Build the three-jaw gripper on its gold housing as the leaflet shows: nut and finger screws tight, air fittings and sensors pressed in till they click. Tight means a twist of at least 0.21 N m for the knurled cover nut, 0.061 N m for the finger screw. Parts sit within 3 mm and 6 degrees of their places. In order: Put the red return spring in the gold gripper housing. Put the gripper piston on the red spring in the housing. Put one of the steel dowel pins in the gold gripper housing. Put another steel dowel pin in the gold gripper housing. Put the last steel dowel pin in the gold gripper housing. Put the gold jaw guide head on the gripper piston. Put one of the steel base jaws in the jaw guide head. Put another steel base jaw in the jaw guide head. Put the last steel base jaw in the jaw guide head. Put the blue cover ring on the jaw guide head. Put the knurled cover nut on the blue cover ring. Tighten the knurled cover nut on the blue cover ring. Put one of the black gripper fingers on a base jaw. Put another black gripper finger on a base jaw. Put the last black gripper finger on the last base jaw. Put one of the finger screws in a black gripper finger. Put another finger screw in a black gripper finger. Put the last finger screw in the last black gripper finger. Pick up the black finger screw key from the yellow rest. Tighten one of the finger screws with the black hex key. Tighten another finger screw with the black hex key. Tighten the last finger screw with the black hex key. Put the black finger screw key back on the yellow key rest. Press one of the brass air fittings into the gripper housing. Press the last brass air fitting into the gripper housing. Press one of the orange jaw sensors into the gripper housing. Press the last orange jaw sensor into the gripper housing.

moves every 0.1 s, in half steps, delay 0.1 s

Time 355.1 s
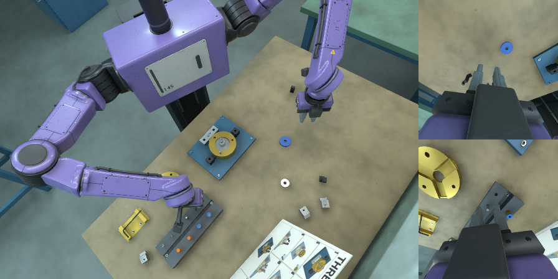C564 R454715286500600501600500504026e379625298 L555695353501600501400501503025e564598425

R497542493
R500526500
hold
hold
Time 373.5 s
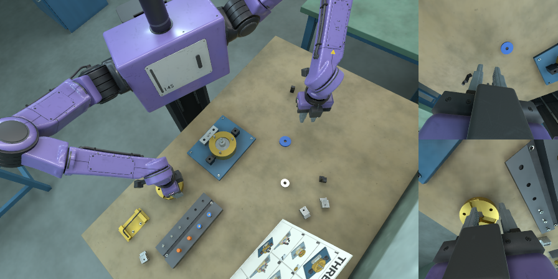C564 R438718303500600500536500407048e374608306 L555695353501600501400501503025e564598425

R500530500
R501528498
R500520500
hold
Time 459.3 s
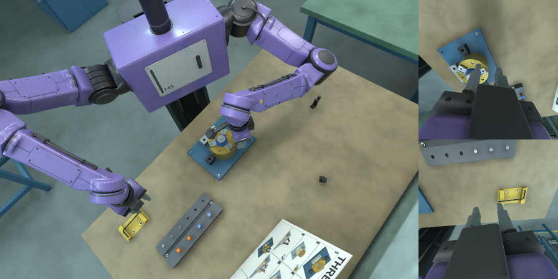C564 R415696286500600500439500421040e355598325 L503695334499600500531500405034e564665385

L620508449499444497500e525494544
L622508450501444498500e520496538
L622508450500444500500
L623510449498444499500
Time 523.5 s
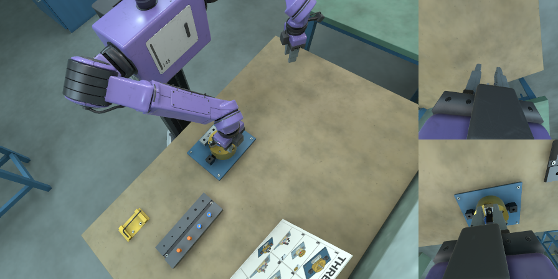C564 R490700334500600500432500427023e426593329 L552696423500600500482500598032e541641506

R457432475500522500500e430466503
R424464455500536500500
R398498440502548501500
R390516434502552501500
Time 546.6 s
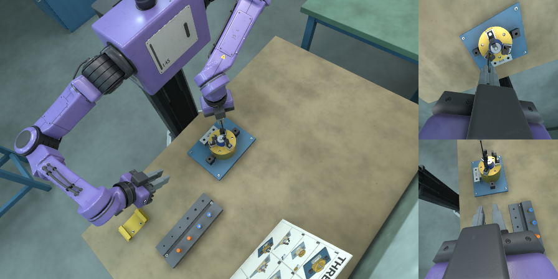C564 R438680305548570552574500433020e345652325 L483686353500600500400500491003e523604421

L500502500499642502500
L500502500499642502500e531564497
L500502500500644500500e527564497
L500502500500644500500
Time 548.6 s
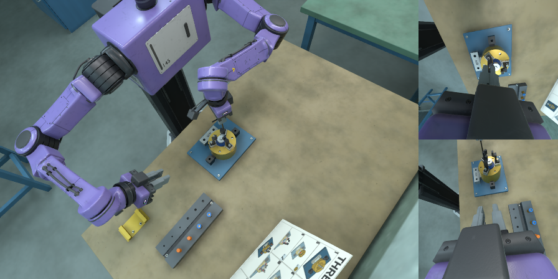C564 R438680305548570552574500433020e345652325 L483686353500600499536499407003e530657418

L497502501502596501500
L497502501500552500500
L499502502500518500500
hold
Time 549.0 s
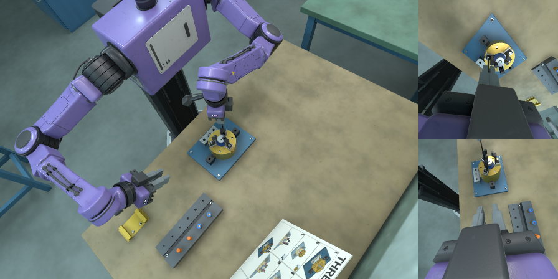C564 R438680305548571552574500433020e345652325 L483686353500600500484500401003e526665417

hold
L500496500502486501500
L500490500500466500500e505484496
L500486500500428500500e514466497
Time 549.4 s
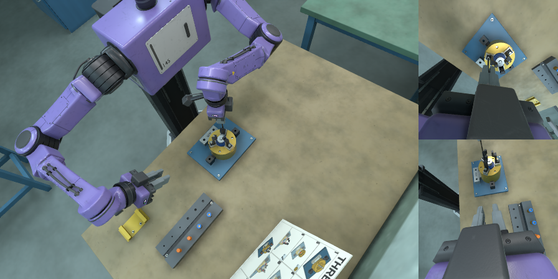C564 R438680305548570552574500433020e345652325 L483686352500600500491500400003e526664416

L499486502500392500500e522452500
L499492502500368500500e525448505
L502496501500362500500e524448507
L500498500500362500500
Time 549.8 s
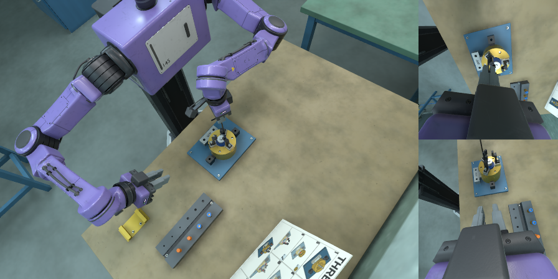C564 R438680305548570552574500433020e345652325 L483684353500600500551500414003e529658417

L503500499500360500500e520444506
L500500500499360502500
L500500500499360502500e513448506
L500498500500360500500
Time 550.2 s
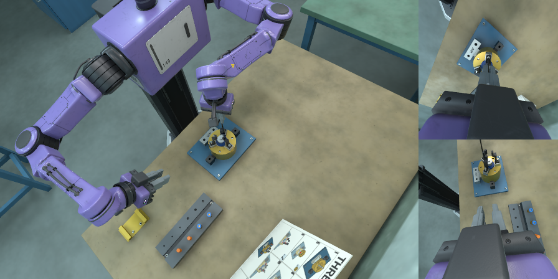C564 R438680305548570552574500433020e345652325 L483684352500600500599500483003e533648418

L502500501500360500500e505444503
L502500501500360500500
L499500502500362500500e501446506
L500498500500362500500
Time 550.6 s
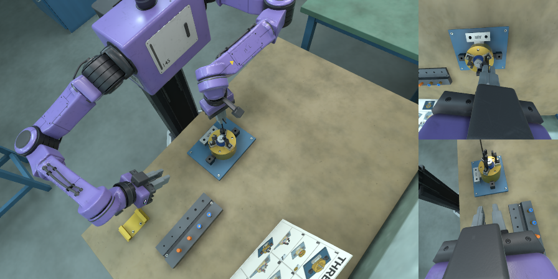C564 R438680305548570552574500433020e345652325 L483684353500600500569500572003e534634419

L499500502500360500500e495442507
L500500500500360500500
L502500501500360500500e489444505
L500498500500360500500
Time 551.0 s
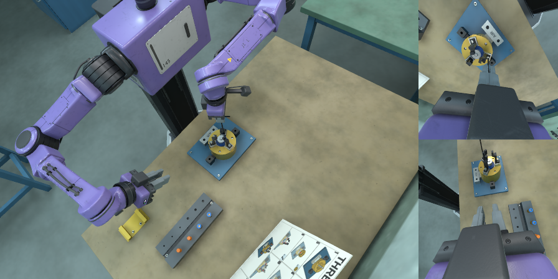C564 R438680305548570552574500433020e345652325 L483684353500600500489500599003e533623420

L500498500499360502500e484444506
L500500500499360502500
L500500500500362500500e477444506
L500500500502362501500
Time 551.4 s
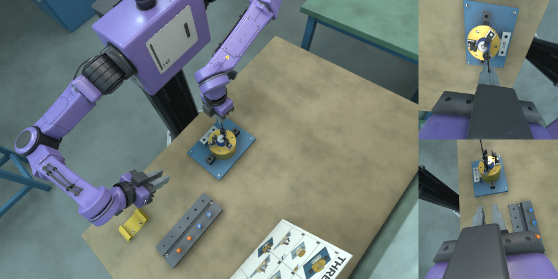C564 R438680305548570552574500433020e345652325 L483684352500600500417500556003e529613421

L499500502502360501500e468444504
L502498501500360500500
L500498500500368500500e463448504
L500498500500408500500
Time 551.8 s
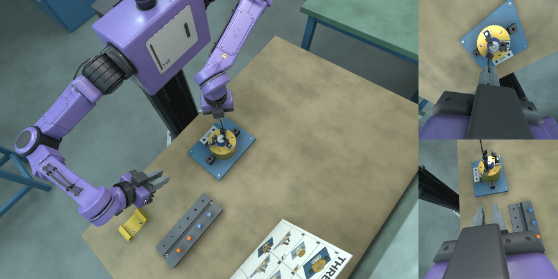C564 R438680305548570553574500433020e345652325 L483684353500600500403500474003e522602422

L500500500
hold
hold
hold
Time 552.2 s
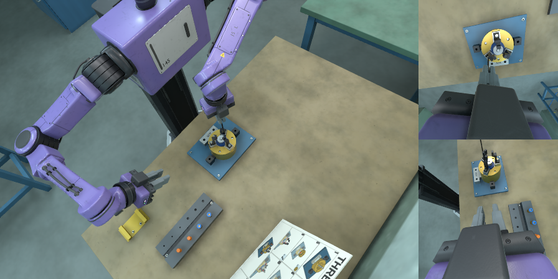C564 R438680305548570552574500433020e345652325 L483684352500600500411500455003e521600422

hold
L499502502
L499506502
L501510503
L501510503
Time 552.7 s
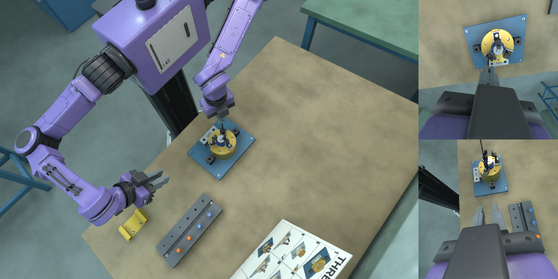C564 R438680305548570552574500433020e345652325 L483685353500600500410500456003e521601422

L500506500498500499500
L500506500
hold
hold
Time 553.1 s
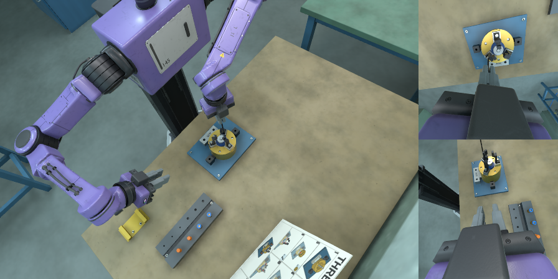C564 R438680305548571552574500433020e345652325 L483685353500600500410500455003e521600422

L502502501
L502498501
L501496498
hold
L500502500
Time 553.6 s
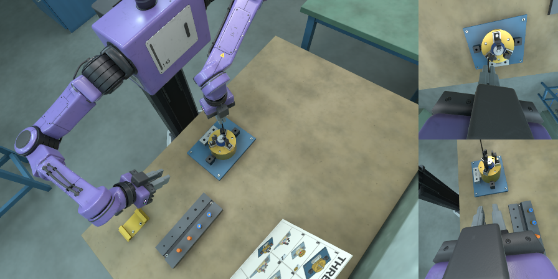C564 R438680305548570552574500433020e345652325 L483685352500600500410500456003e521600422

L500508500
hold
L500506500
hold
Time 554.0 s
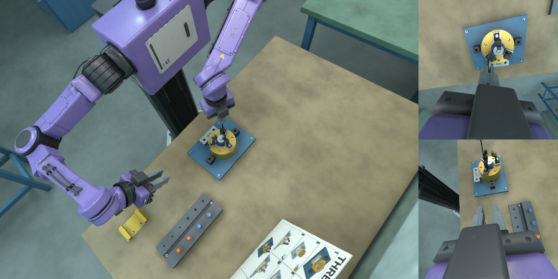C564 R438680305548571552574500433020e345652325 L483686353500600500410500456003e521601421

hold
L502500501500550500500e520526499
L502500501500598500500
L502502501500634500500e544562496
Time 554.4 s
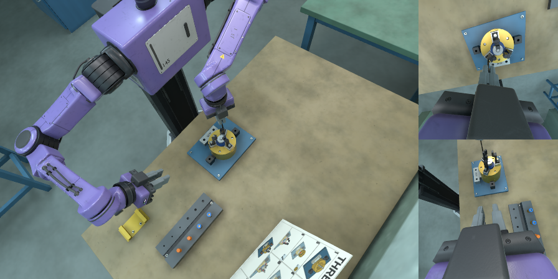C564 R438680305548570552574500433020e345652325 L483686353501600500405500470003e521601421

L502502501502642501500
L500502500500642500500e535564495
L500502500500642500500
L500502500500642500500e528568495
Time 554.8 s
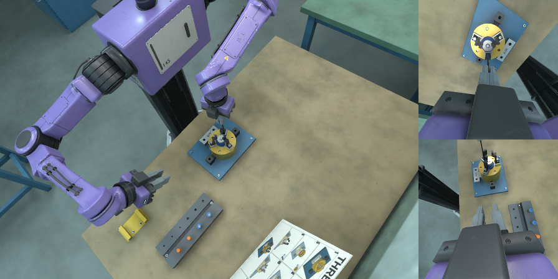C564 R438680305548571552574500433020e345652325 L483686353500600500422500563003e530615421

L500502500500644500500
L500502500500644500500e521566498
L500502500500644500500
L500502500500642500500e512566496
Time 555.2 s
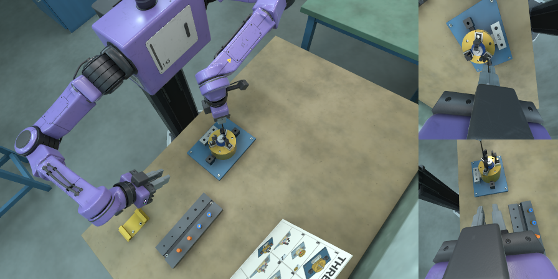C564 R438680305548571552574500433020e345652325 L483686353500600500500500600003e533626420

L498502499500642500500
L498502499500642500500e503566492
L498502499500644500500
L498502499500644500500e499566497
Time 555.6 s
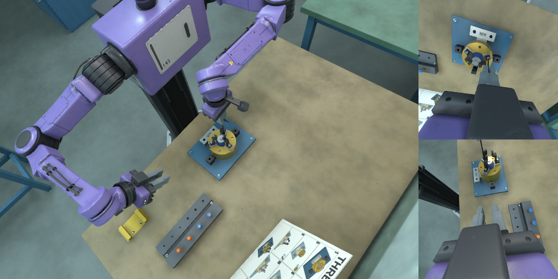C564 R438680305548571552574500433020e345652325 L483686352501600500578500563003e534636419

L498502499502644501500
L498502499502642501500e492562494
L499502502502642501500
L499502502499642502500e486566495
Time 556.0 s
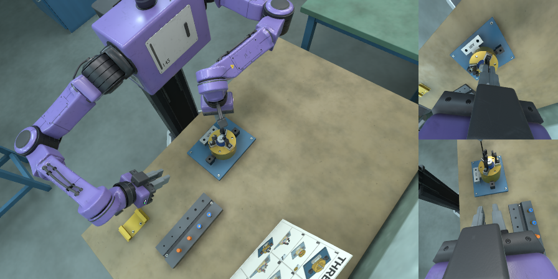C564 R438680305548570552574500433020e345652325 L483686352501600500598499480003e533647418

L497502501499644502500
L497502501500644500500e479564495
L497502501500642500500
L497502501500636500500e476554496
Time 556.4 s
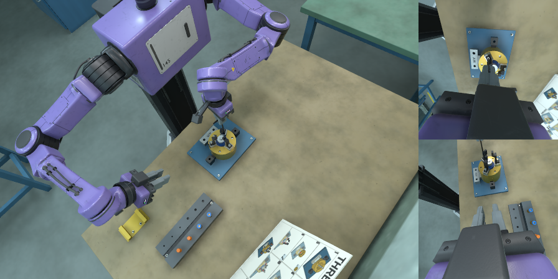C564 R438680305548571552574500433020e345652325 L483686352501600499546499411003e530657417

L499502502502630501500e471558497
L499502502502596501500
L499502502502552501500
L499502502500518500500
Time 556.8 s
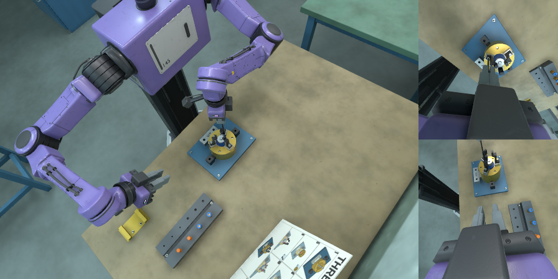C564 R438680305548571552574500433020e345652325 L483686352500600500487500401003e526664417

hold
hold
L498496499502486501500
L498490499502466501500e505484496
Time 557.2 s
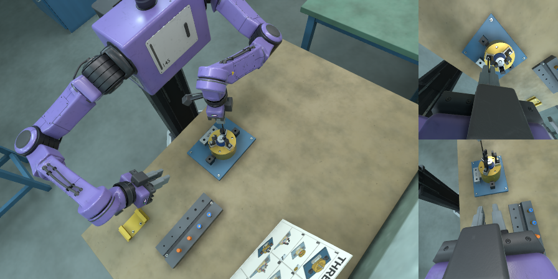C564 R438680305548571552574500433020e345652325 L483686352500600500484500401003e526665416

L500486500500426500500e512468496
L499486502500392500500e522458503
L501492503500370500500e525450505
L502498501499362502500e524446504
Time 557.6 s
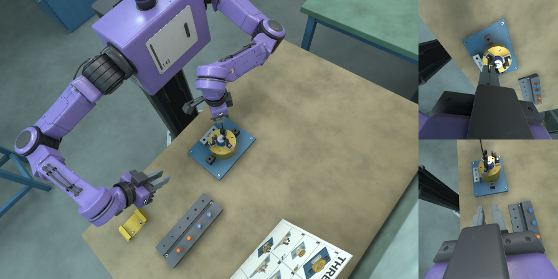C564 R438680305548570552574500433020e345652325 L483684352500600500531500405003e528661416

L501500498499360502500
L501500498500360500500e520444506
L500498500500362500500
L502498501500362500500e514442507
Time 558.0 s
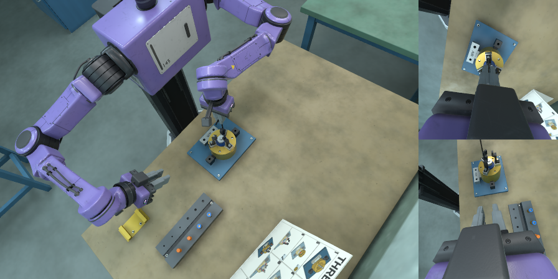C564 R438680305548570552574500433020e345652325 L483684352500600500596500472003e532648417

L502500501498360499500e512446508
L502500501499360502500
L502500501499360502500e504442505
L502500501500360500500e503442507
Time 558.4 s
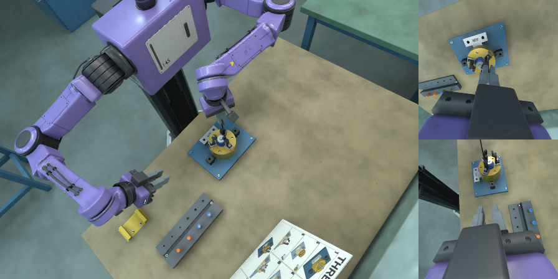C564 R438680305548571552574500433020e345651325 L483684352500600500589500546003e534640418

L501500503500360500500
L499498502500360500500e497440508
L499498502500362500500
L500500500500362500500e489444505
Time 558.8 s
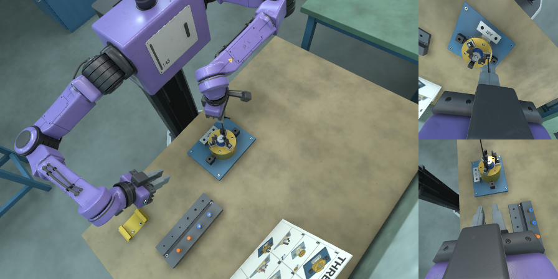C564 R438680305548570552574500433020e345652325 L483684353500600500511500599003e534627420

L500500500500360500500
L500500500499360502500e484444506
L499498502499360502500
L499498502499360502500e478444507
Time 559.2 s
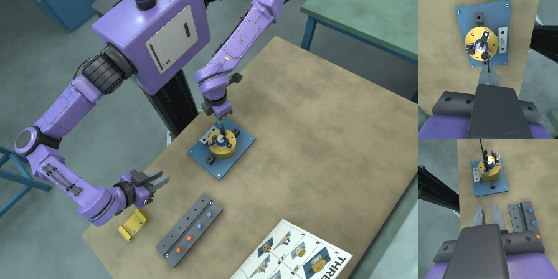C564 R438680305548570553574500433020e345652325 L483685353500600499431501573003e530616421

L500498500500360500500
L500500500502360501500e469446503
L500500500500362500500
L500500500499370502500e465450505
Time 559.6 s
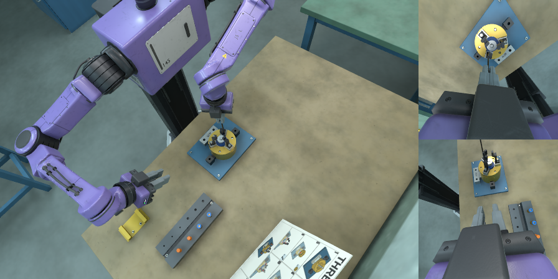C564 R438680305548571552574500433020e345652325 L483684353500600500400500505003e526608421

L500500500499408502500
hold
hold
hold
